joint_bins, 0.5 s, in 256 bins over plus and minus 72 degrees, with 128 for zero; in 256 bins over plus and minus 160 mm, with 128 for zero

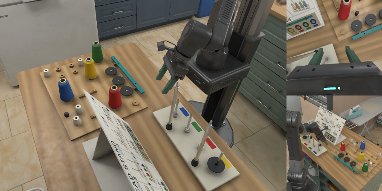R joints -36 21 109 -31 39 76, 480 146 156, 39 -12 -91, -31 -95 0, 68. Torso joints 464. Base. Camera 902 659 764, -38 -58 -72, -86 52 4

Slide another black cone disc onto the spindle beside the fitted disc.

157 132 122 132 124 111 158 128 128 128 128
